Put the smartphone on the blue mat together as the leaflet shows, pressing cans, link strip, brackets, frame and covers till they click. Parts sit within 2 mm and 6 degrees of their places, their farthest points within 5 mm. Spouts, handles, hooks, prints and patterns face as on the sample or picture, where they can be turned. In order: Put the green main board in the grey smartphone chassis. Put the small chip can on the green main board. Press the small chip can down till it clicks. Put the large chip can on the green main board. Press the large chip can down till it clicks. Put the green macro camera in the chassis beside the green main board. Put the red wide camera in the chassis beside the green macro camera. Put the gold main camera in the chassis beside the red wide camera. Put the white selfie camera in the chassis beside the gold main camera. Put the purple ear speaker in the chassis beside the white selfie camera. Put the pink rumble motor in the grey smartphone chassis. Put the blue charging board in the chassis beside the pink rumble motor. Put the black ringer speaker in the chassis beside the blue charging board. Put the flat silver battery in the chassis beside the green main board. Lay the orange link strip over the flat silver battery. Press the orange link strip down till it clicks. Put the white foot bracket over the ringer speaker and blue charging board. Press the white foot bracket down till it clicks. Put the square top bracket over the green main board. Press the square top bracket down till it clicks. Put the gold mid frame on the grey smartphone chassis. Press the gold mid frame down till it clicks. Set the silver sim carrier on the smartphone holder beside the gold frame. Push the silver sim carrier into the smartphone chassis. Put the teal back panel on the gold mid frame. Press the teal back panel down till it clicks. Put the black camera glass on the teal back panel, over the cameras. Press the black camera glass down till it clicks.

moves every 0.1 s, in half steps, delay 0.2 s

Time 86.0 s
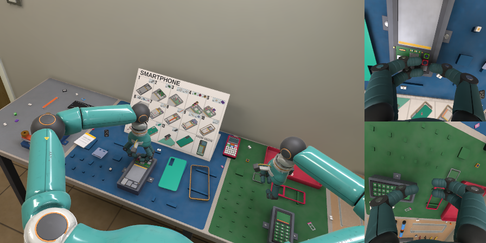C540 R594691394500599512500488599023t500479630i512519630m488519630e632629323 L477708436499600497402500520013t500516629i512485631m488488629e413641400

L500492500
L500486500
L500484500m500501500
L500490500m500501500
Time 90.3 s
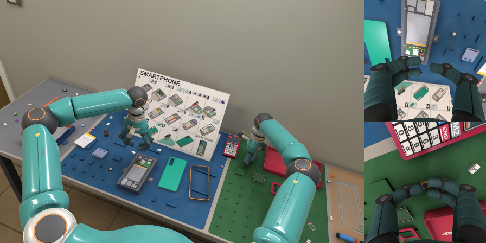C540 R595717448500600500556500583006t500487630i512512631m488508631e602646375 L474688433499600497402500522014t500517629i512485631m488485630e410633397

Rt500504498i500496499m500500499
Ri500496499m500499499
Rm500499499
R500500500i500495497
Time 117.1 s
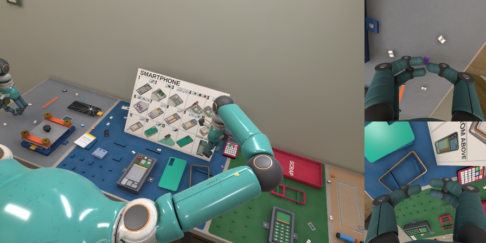C540 R549690432500600501558499582013t500484629i512515631m488515630e564627359 L332698490500600500400500507002t500511630i512489632m488494630e317634417

L591480469499530502500
L598494466498528499500
L601500465498528499500
L601502465498530499500
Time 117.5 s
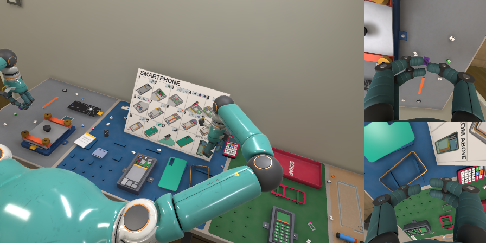C540 R549690432500600500558499582013t500484629i512515631m488515630e564627359 L348692484499600500403499525002t500511630i512489632m488494630e317633417

L600502467498530499500e519494523
L601500465499530497500
L600500467501530498500
L600502467500528500500t500497499i500506496
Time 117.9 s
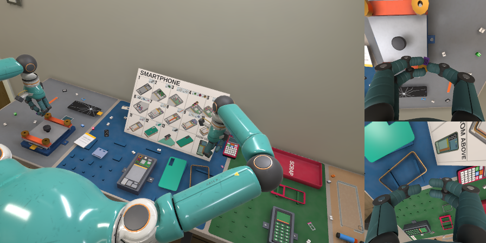C540 R549690432500600501558499582013t500484629i512515631m488515630e564626359 L370692476499600500411499546002t500511630i512489632m488494630e321632422

L601500465498528499500
L601500465498530499500
L600500467498530499500e557494545
L600500467500528500500
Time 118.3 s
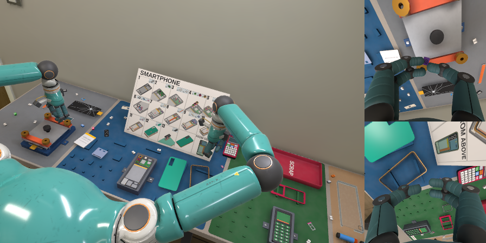C540 R549690432500600500558499582013t500484629i512515631m488515630e564627359 L395692468499600500426499567003t500512630i512490631m488494630e330633431

L601500465500528500500
L599500464498530499500
L601500465499530497500
L600500467499528497500
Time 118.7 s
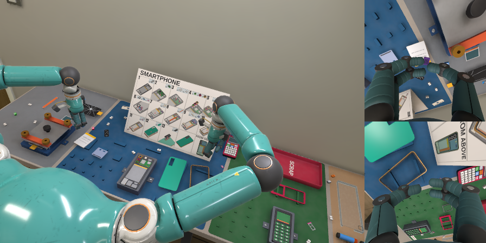C540 R549690432500600500558499582013t500484629i512515631m488515630e564627359 L415692461498600500440499580003t500512631i512490631m488494630e346633442

L600500467500528500500e591498529
L601500465500530500500e597494524
L599500464500530500500e594498517
L599500464499530497500e597504512
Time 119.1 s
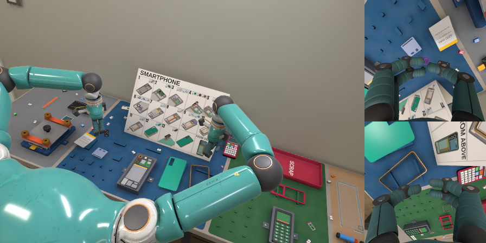C540 R549690432500600500558499582013t500484629i512515631m488515630e564626359 L437692454498600500460499591003t500512631i512490631m488494630e366633448

L599502464498530499500e598506506
L601498465500528500500e600502498
L599502464500528500500i500505498e600502491
L601500465501530498500
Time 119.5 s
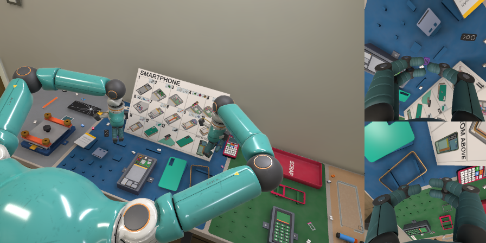C540 R549690432500600501558499582013t500484629i512515631m488515630e564627359 L459692446498600500482500598003t500512631i512490631m488494630e388633450

L600502467501530498500
L593514466498530499500
L573542473498522499500
L552566482501514498500
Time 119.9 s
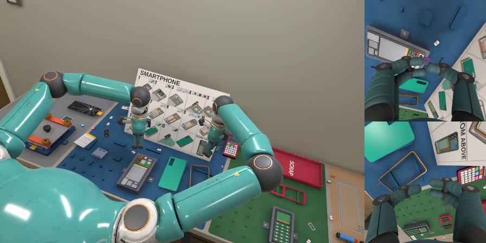C540 R549690432500600501558499582013t500484629i512515631m488515630e564627359 L483693438498600500507500600002t500512630i512490631m488494630e410636445

L526562492e525530493
L506542497e507518500
L498522499e499508502
hold
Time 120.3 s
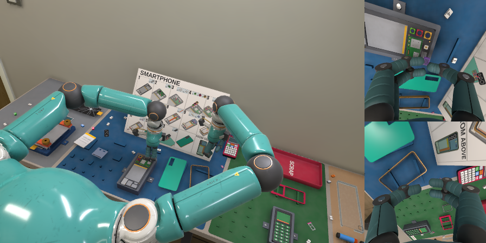C540 R549690432500600500558499582013t500484629i512515631m488515630e564627359 L490705435498600500513500599002t500512630i512490631m488494630e417642444

hold
hold
L495502497499502497500
L492506493498504496500
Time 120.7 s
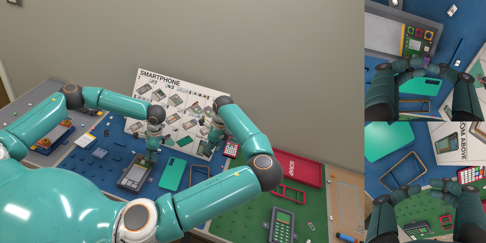C540 R549690432500600501558499582013t500484629i512515631m488515630e564627359 L490706435499600500513500599002t500512630i512490631m488494630e417643444

L494504494
hold
hold
L503502499502500501500
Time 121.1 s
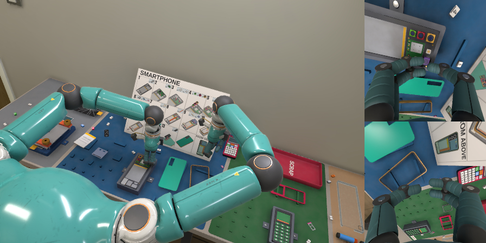C540 R549690432500600500558499582013t500484629i512515631m488515630e564627359 L489707434500600499515501599002t500512630i512490631m488494630e415643445

hold
L502502501502500501500
L500502500
L500504500
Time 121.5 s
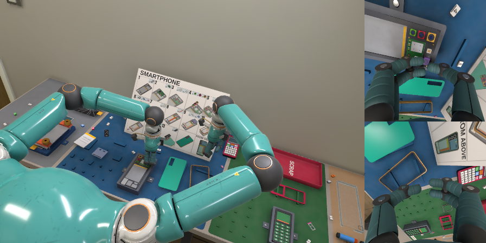C540 R549690432500600501558499582013t500484629i512515631m488515630e564627359 L490707434500600500515500599002t500512630i512490631m488494630e416643444

hold
L500502500
hold
hold
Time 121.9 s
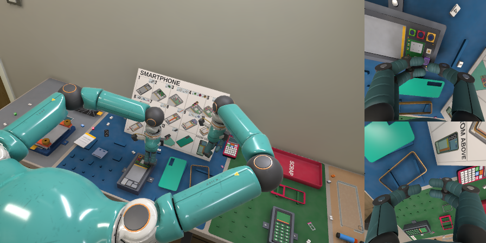C540 R549690432500600501558499582013t500484629i512515631m488515630e564627359 L490708434500600501515499599002t500512631i512490631m488494630e416643444

L500500500499498502500t500496497i500504498
hold
hold
hold
hold
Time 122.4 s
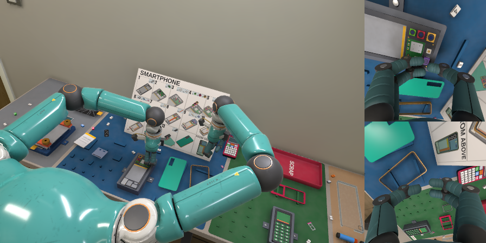C540 R549690432500600501558499582013t500484629i512515631m488515630e564627359 L490708434499600500514500599002t500511630i512490631m488494630e416644444

Lt500498499i500502499
Lt500500501i500501500
Lt500502500i500499500m500498500
Lt500503500i500497500m500497500
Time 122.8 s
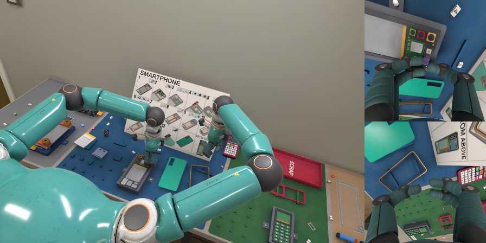C540 R549690432500600501558499582013t500484629i512515631m488515630e564627359 L490708434499600500514500599002t500512630i512490631m488494630e416643444

Lt500505499i500495500m500495500
Li500495500m500493501
Lm500494501
hold
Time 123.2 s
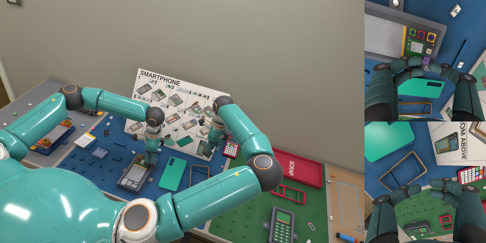C540 R549690432500600501558499582013t500484629i512515631m488515630e564627359 L490708434499600500514500599011t500516630i512486631m488490630e416643444

Lm500497500
hold
Lt500499500i500500499m500499500
L500496500
L500490500i500501500
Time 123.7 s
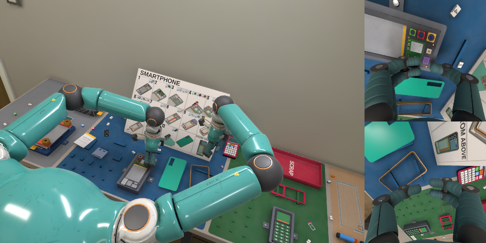C540 R549690432500600501558499582013t500484629i512515631m488515630e564627359 L490708434499600500514500599015t500517629i512484631m488485630e416644444

L500484500
L500486500
L500492500
hold
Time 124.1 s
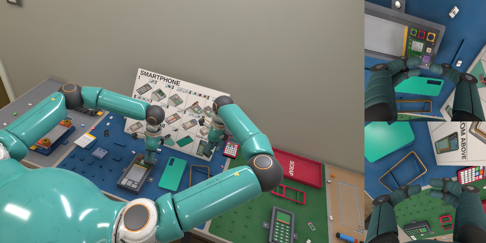C540 R549690432500600501558499582013t500484629i512515631m488515630e564627359 L490705434499600500514500599014t500516629i512485631m488485630e416642444

hold
R512508503500514500500 L496486502
R528518504500532500500 L489472507500498500500
R549534507499558502500 L467466525500484500500
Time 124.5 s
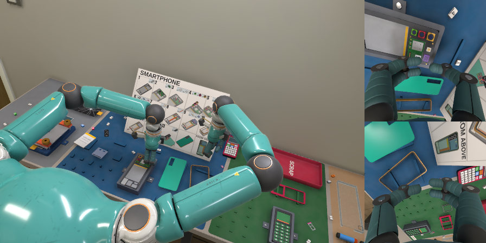C540 R550691432500600501561499579013t500484629i512515631m488515630e564627359 L489704434499600500514500599014t500516629i512485631m488485630e416642444

R563546511499578502500 L441468542500470500500e440476521
R562552513499578502500 L426470552500466500500e427476523
R551550511500564500500e500516512 L422474555500464500500e422480520
R533546503500538500500e500512507 L420476555499464502500e422486515
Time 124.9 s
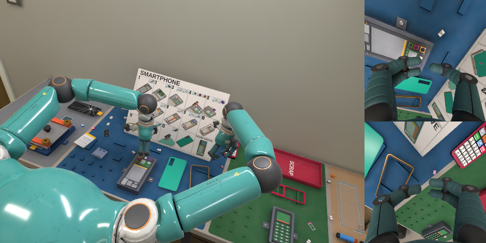C540 R563702434500600499594501533013t500484629i512515631m488515630e565631361 L476696444499600500492500600014t500516629i512485631m488485630e404637448

R512532503 L421472556500464500500e422484511
R503524499 L423478553500466500500e427488507
L428478549501468503500e435488502
L446484538499476502500e450490499
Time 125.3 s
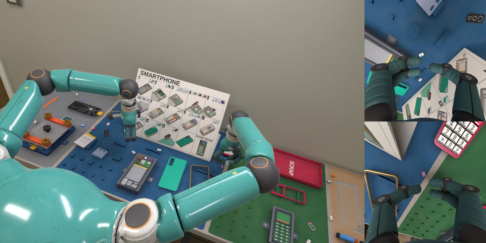C540 R566708434500600500597500523013t500484629i512515631m488515630e565633362 L461691454500600500469500595014t500516629i512485631m488485630e386633450

L465492524500484500500
L484494512
hold
L502500501
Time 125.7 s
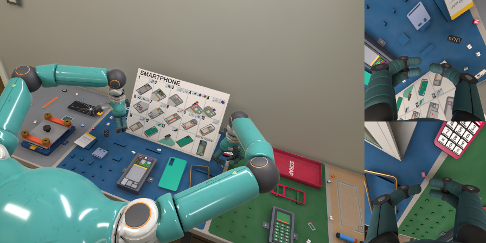C540 R566708435500600500597500523013t500484629i512515631m488515630e565633362 L452688460499600500457500590014t500516629i512485631m488485630e378632450

hold
hold
hold
R499514502
R498528503
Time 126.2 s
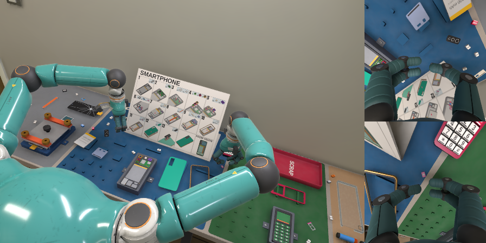C540 R566708435500600500597500523013t500484629i512515631m488515630e565633362 L452688460499600500457500590014t500516629i512485631m488485630e378632450

R498540503 L500500500
R498544503
R497534501
R500520500
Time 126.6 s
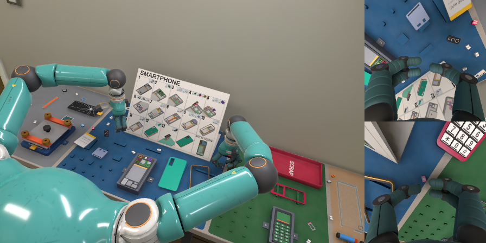C540 R566716435500600500597500523013t500484629i512515631m488515630e565636364 L452688460499600500457500590014t500516629i512485631m488485630e378632450

R500510500
hold
hold
R500498500t500505500i500496500m500497500
R500496500i500495500m500496500
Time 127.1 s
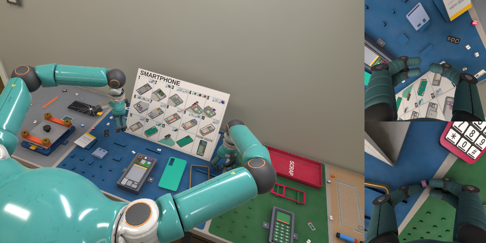C540 R566718435500600500597500523013t500484629i512515630m488515630e565637364 L452688460499600500457500590014t500516629i512485631m488485630e378632450

R500496500t500505500i500495500m500496500
Rt500504500i500495500m500496500
Rt500503500i500495500m500496500
Rt500498500i500499500m500496500
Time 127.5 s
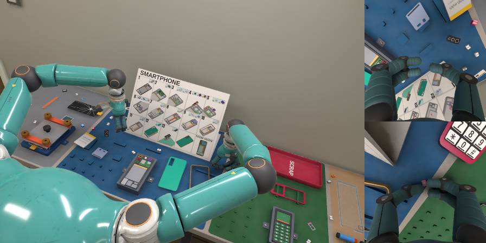C540 R566718435500600500597500523003t500490629i512509631m488511630e565637364 L452688460499600500457500590014t500516629i512485631m488485630e378632450

Rm500496501
Rt500500499i500499499m500501500
R500500500t500503499i500497499m500500499
Rt500504498i500497498m500499498
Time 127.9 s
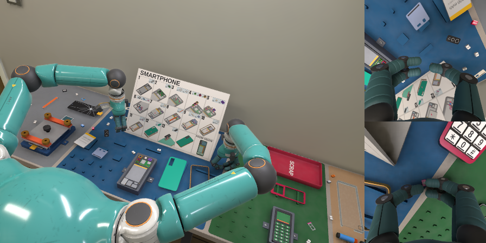C540 R566718435500600500597500523002t500489629i512508631m488507630e565637364 L452688460499600500457500590014t500516629i512485631m488485630e378632450

R500496500m500499499
R500492500i500496498
R500486500
R500482500
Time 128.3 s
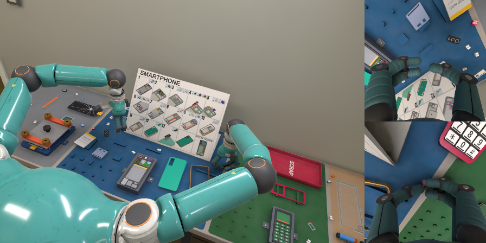C540 R566717435500600500597500523001t500490629i512509631m488507629e565636364 L452688460499600500457500590014t500516629i512485631m488485630e378632450

R500482500t500503499
R500484500
R500490500
R500496500
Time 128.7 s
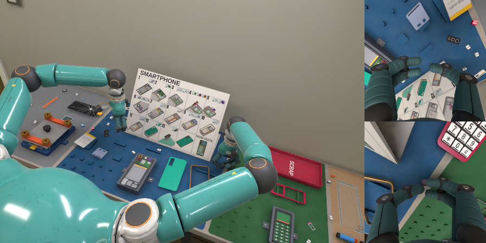C540 R566713435500600500597500523001t500490629i512509631m488507629e565635363 L452688460499600500457500590014t500516629i512485631m488485630e378632450

hold
hold
R500484500
R500464500
R500436500
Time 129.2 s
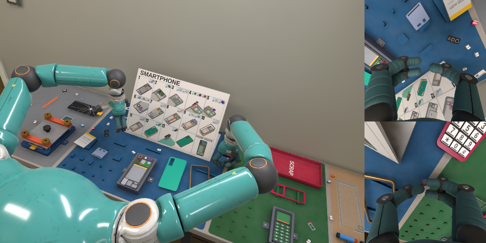C540 R566711435500600500597500523001t500490629i512509631m488507629e565635363 L452688460499600500457500590014t500516629i512485631m488485630e378632450

R501418498e494466490
R501430498
R500454500
R500478500
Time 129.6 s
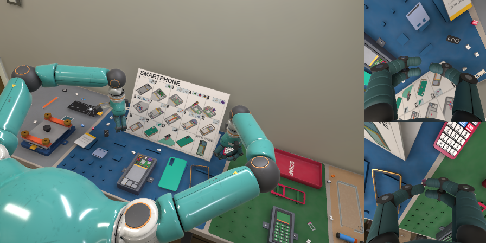C540 R566698435500600500597500523001t500490629i512509631m488507629e564629361 L452688460499600500457500590014t500516629i512485631m488485630e378632450

hold
hold
hold
B500501499
B499504495
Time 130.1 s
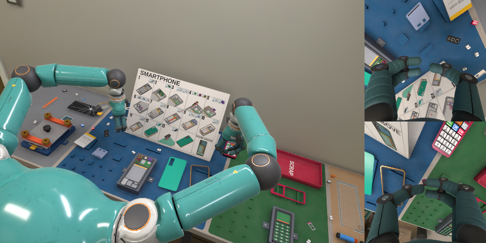C540 R566693435500600500597500523001t500490629i512509631m488507629e564628361 L452688460499600500457500590014t500516629i512485631m488485630e378632450

B498509490
B497515486
B497519481
B496523477
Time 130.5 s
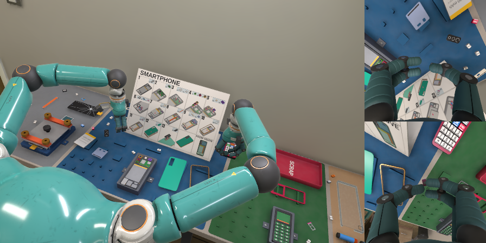C540 R565694432500600500598500520001t500490629i512509631m488507629e561628358 L452688460499600500459500591014t500516629i512485631m488485630e378632452

B495527473
B495530470
B495532467
B494535465
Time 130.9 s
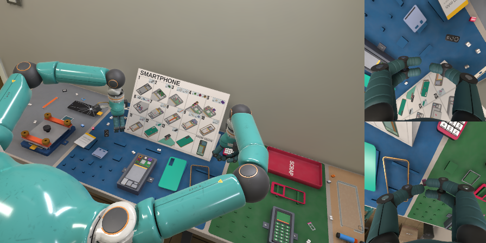C540 R561694423500600500599500513001t500490629i512509631m488507629e551628349 L451688460499600500467500594014t500516629i512485631m488485630e376632458

B494536463
B494537463
B494537463
B494536463
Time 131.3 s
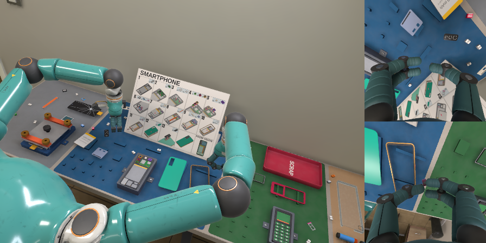C540 R555693410500600500600500501001t500490629i512509631m488507629e537628339 L449688460499600500478500597014t500516629i512485631m488485630e375632466

B494534464
B494532467
B495530470
B496527473
